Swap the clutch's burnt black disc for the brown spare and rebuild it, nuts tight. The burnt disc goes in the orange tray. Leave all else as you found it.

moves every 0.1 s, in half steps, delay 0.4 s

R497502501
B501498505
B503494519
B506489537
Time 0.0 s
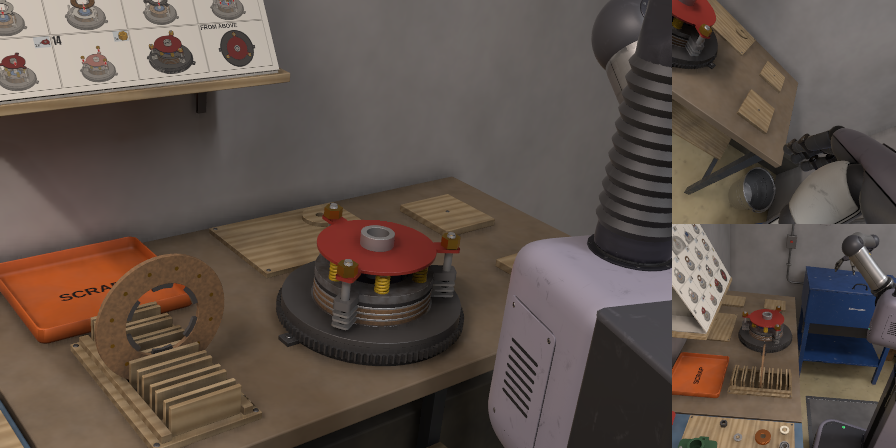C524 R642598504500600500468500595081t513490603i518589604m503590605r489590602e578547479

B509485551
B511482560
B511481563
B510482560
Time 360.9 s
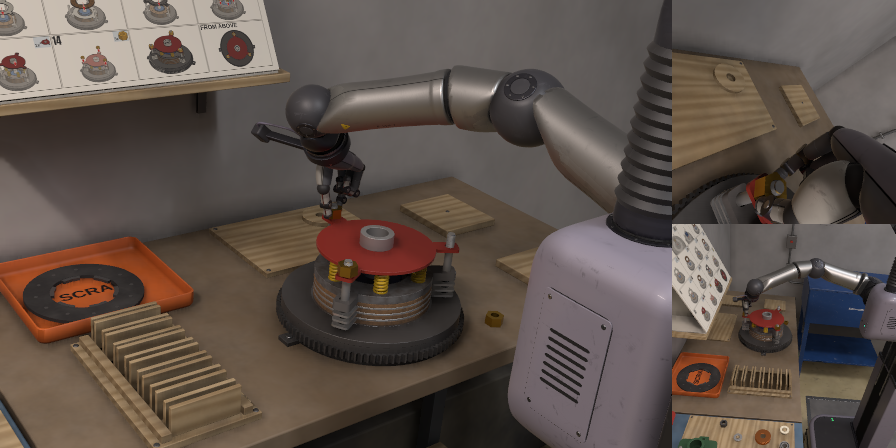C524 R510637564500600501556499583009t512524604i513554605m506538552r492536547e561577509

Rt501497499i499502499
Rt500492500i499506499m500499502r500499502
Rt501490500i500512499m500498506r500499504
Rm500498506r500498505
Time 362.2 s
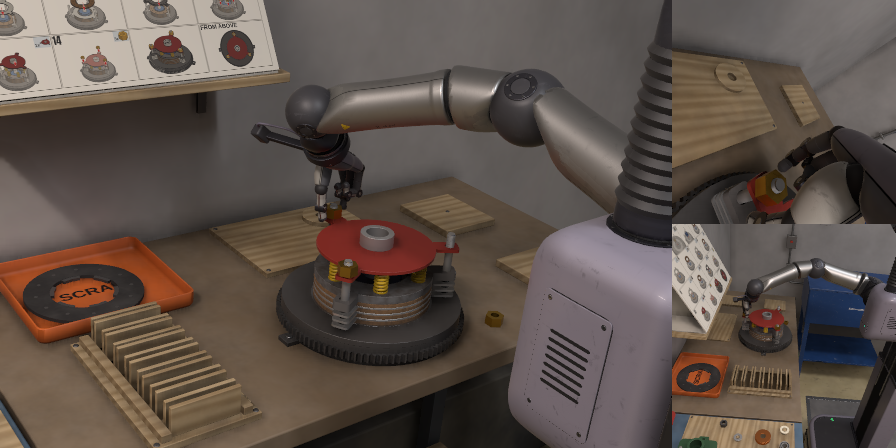C524 R510637564500600501556500583028t512512604i513567605m506537562r492534555e561577509

hold
R496504505
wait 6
R495502502500486500500
R495500502498468499500
R496500505500438500500
R497502503500412500500
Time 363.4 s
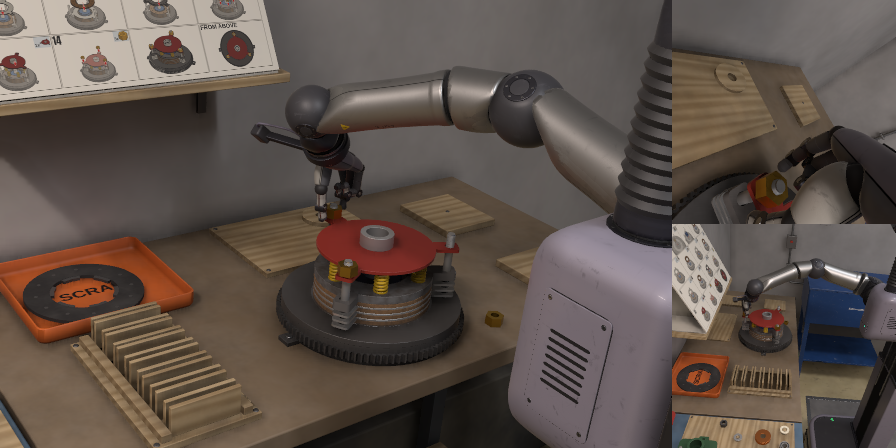C524 R510637564500600501555500583028t512512604i513567605m506537562r492534555e561578509

R497502503500392500500
R497502501500386500500
R497502501500384500500
R497502501500390500500
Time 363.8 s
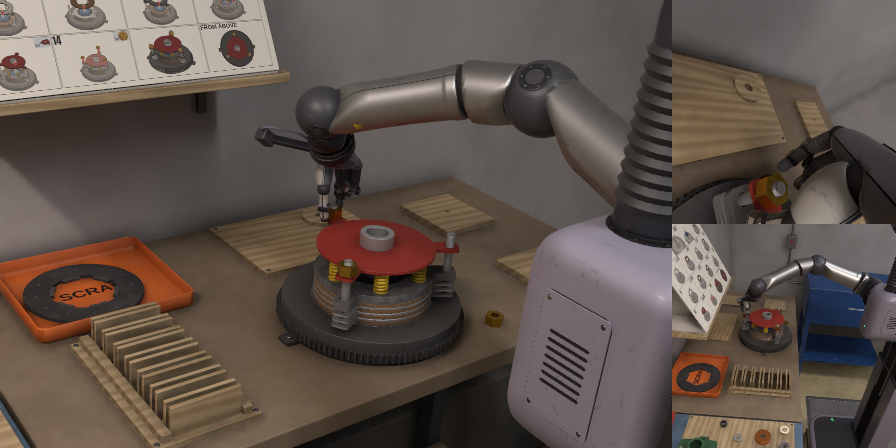C524 R510637564500600500527500596028t512512604i513567605m506537562r492534555e569573512

R497500503502422501500
R498502504502460501500
hold
Rt500504500i500496500
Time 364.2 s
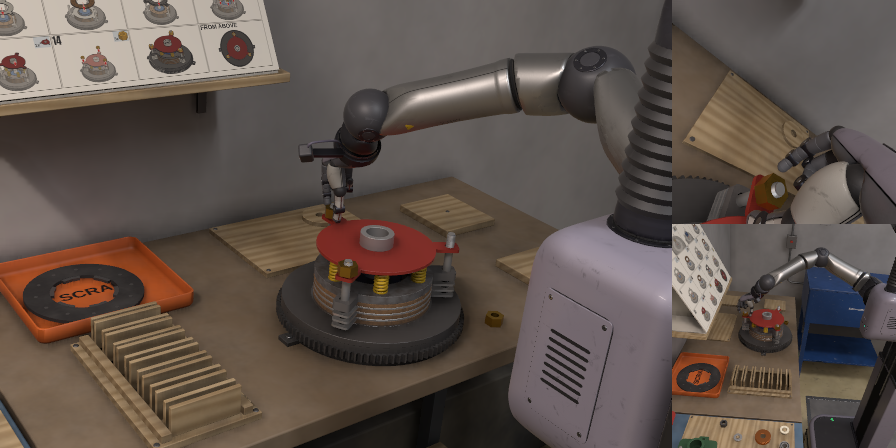C524 R510637564500600500460501592028t512512604i513567605m506537562r492534555e585571517

Rt500505500i500495500
Ri500495500
Rt500504500i500496500
Rt500504500i500496500
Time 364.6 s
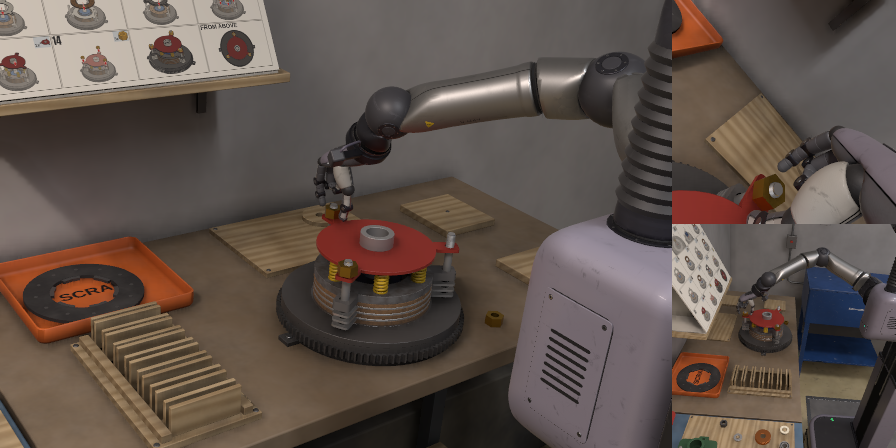C524 R510637564500600501444500583026t512513604i513566605m506537562r492534555e589572518

Ri500496500
Rt500503500i500496500
Rt500503500i500496500
Rt500504500i500496500
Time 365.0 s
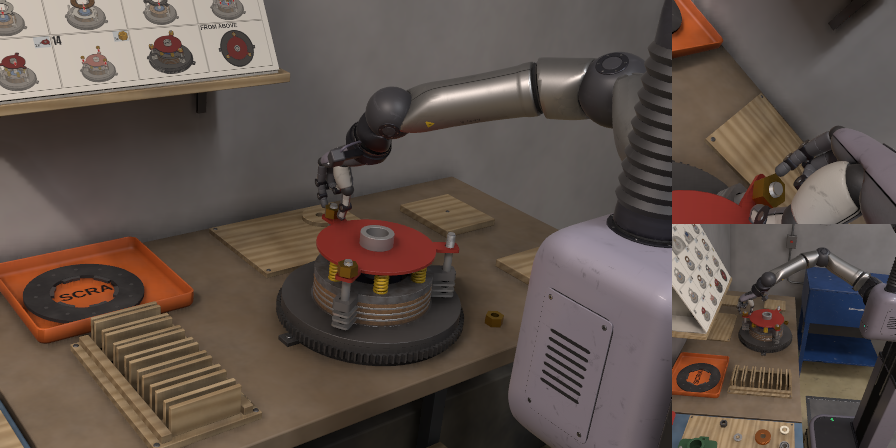C524 R510637564500600500444500583018t513518604i513560605m506537562r492534555e589572518

Rt500499500i500496500
Ri500498500
Rt501515496i502487496m500500499r500500499
Rt503530489i505473488m500500497r500500497
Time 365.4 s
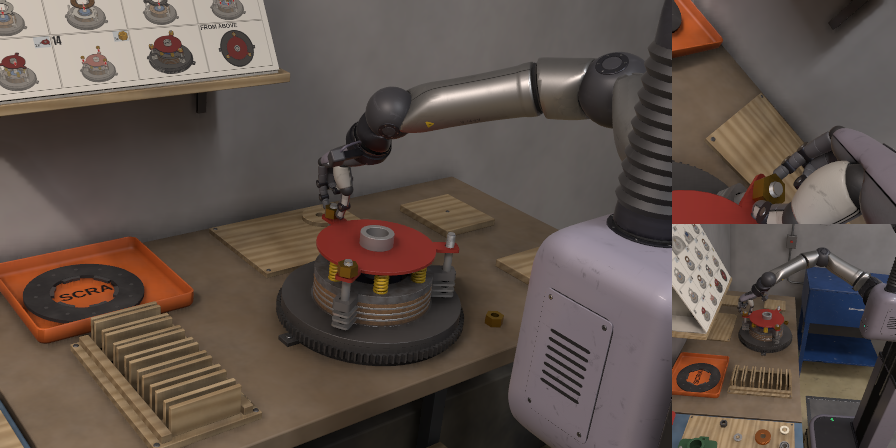C524 R510637564500600500444500583013t513521604i513556605m506537562r492534555e589572518

Rt505539480i507465478
Rm500500497r500500498
Rt505538480i508465478m500500497r500500498
Rr500500498
Rm500500497r500500498
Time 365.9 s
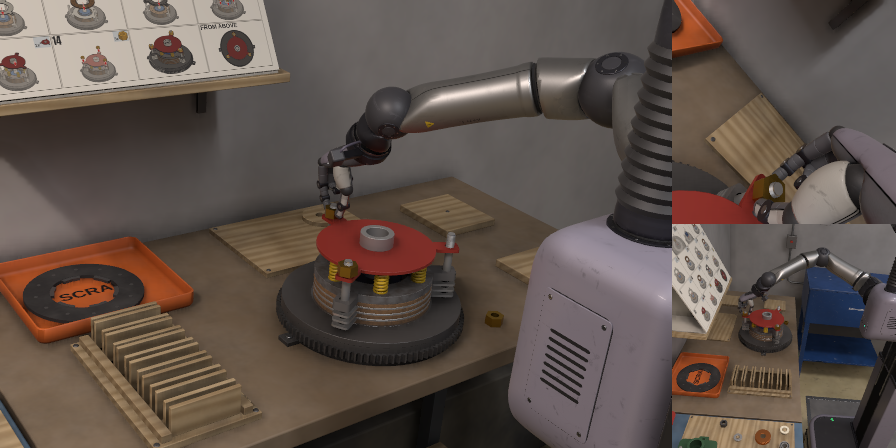C524 R510637564500600500444500583010t513523604i513553605m506537560r492534553e589572518

hold
Rm500500498r500500498
R495502502500506500500m500500498
R496504500498544499500
R496504500498586499500m500501498r500501499
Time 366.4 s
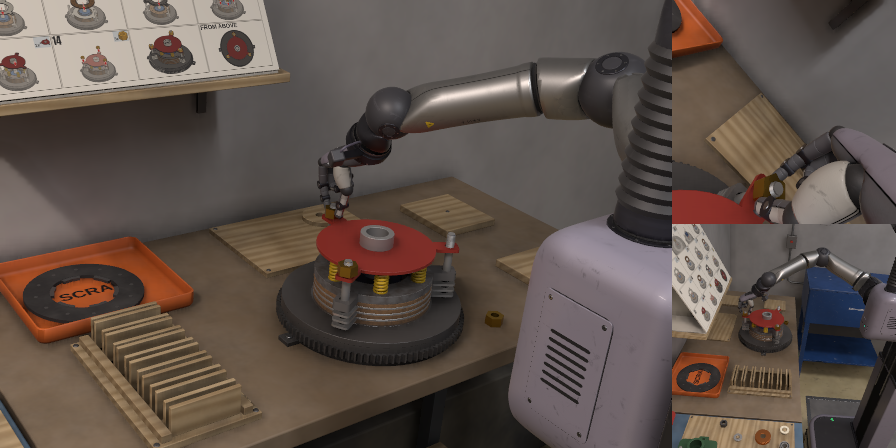C524 R510637564500600500444500583009t513523604i513553605m506537555r492534550e589572518

R495504502500616500500
R495504502500626500500
R497504501500630500500r500501499
R497504501501624498500
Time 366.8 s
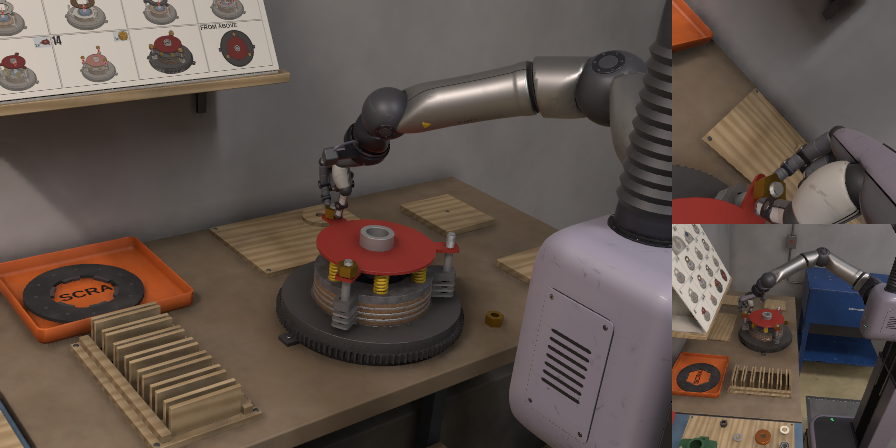C524 R510637564500600499464501593009t512524604i513553605m506537553r492534549e584571517

R498504499501588498500
R499502497501546498500t514538480i506466479r500501499
hold
Rt519537481i506467480
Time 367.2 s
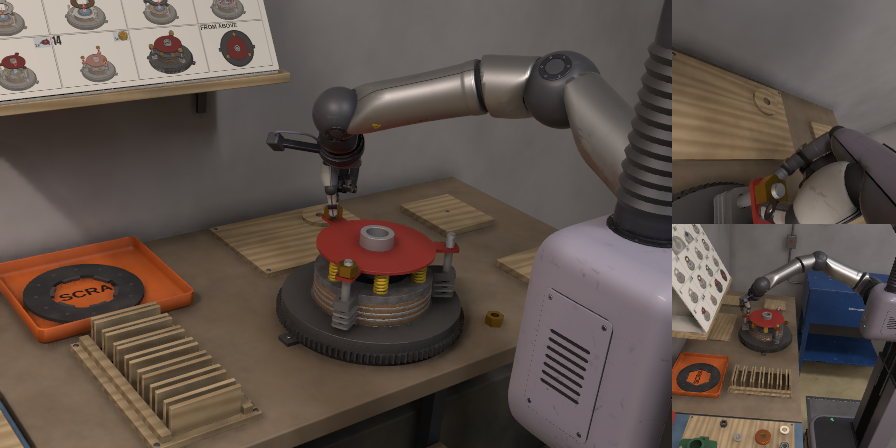C524 R509637564500600500538501593009t505524603i514552604m506538552r492535547e566574511

hold
Rt516529488i503472486
Rt505511498i501490497
Rt499500500i501500500
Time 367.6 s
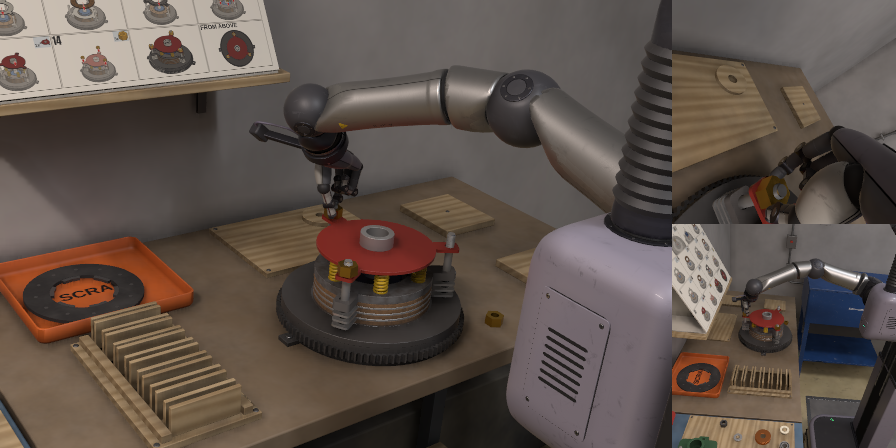C524 R509637565500600501556500583007t503525603i515552604m506538552r492536547e561578509

Rt499498500i500501500
R498504499t499497499i499502499
Rt499496499i499502499
Rt504488501i498512500m500499504r500499504
Rt507490501i498514500m500498506r500497505
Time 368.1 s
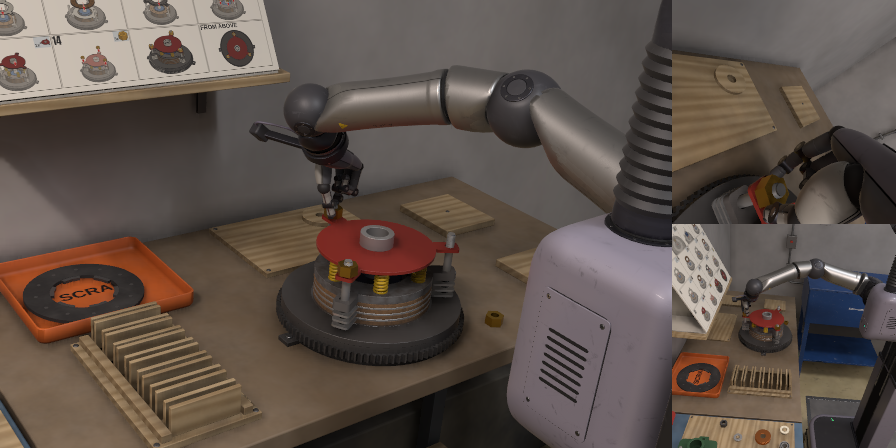C524 R510637564500600501556499583010t503524603i516554605m506538552r492536547e561577509

Rt508493501i498511500m500499507r500498506
Rt506498501i499501500m499500505r500499505
Rm499500504
Rr500500502
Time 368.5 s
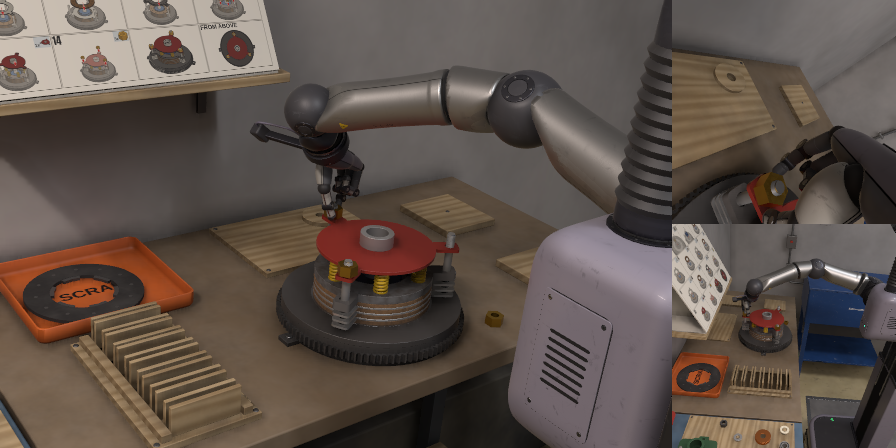C524 R510637564500600500556500583025t506514604i514566605m506537556r492535550e561578509

Rt501500500
hold
hold
R497502503500486500500
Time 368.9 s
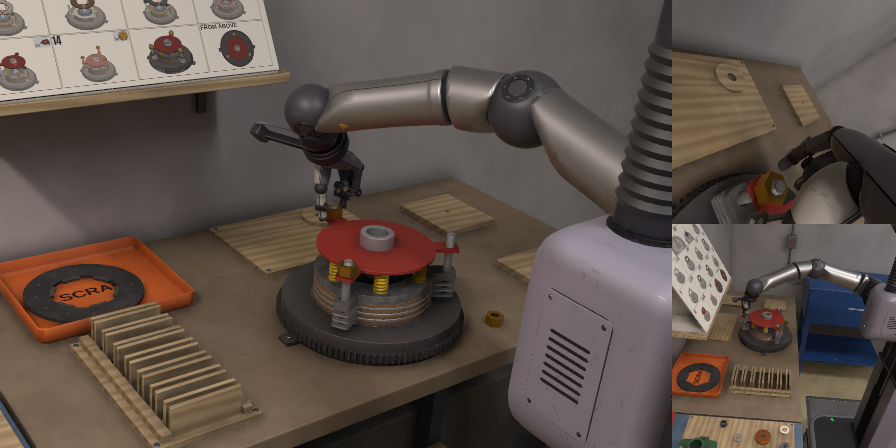C524 R510637564500600500556500583028t512512604i513567605m505536562r492534555e561578509

R497504503500468500500i499500500
R497502503500438500500
R497504503500410500500
R497502501500390500500
R497502501500382500500
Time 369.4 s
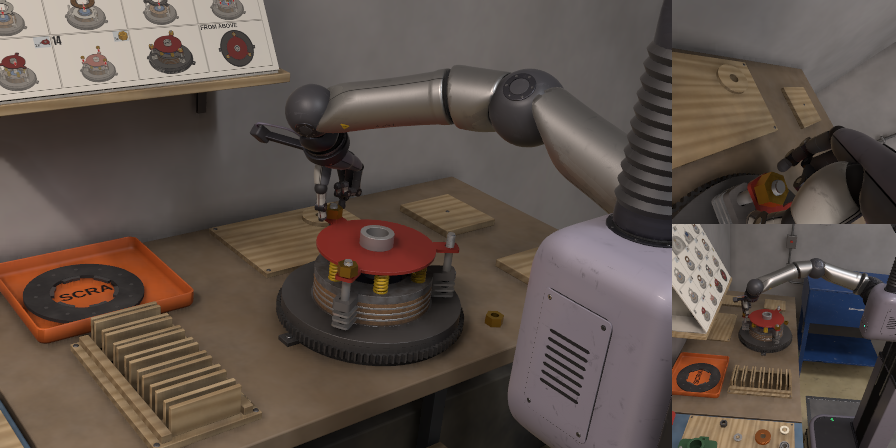C524 R510637564500600500549500587027t512512604i513567605m505536562r492534555e563576510

R496502498500380500500
R496502500500382500500
R497502501500386500500
R498502504500392500500
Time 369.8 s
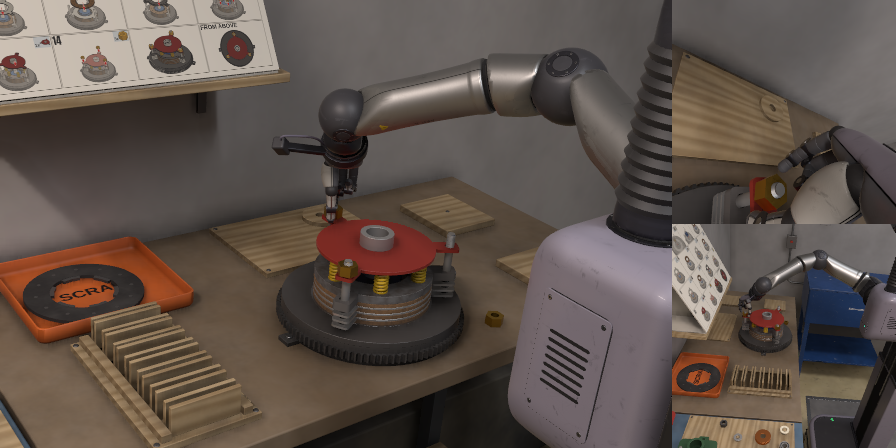C524 R510637564500600500492500600027t512512604i512567605m505536562r492534555e578570515

R498502506501420503500
R497502507501454503500
hold
Rt500502500i500498500
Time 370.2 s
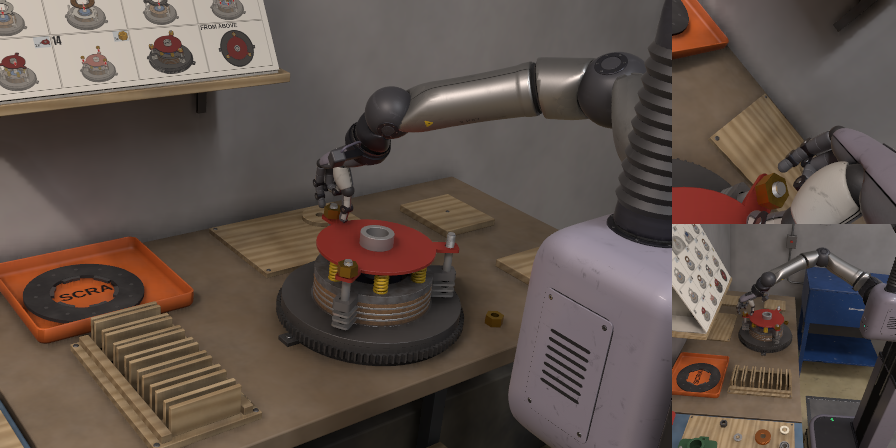C524 R510637563501600500430501571027t512512604i512567605m505536562r492534555e591574519

Rt500505500i500495500
hold
Rt500504500i500495500
Rt500504500i500495500
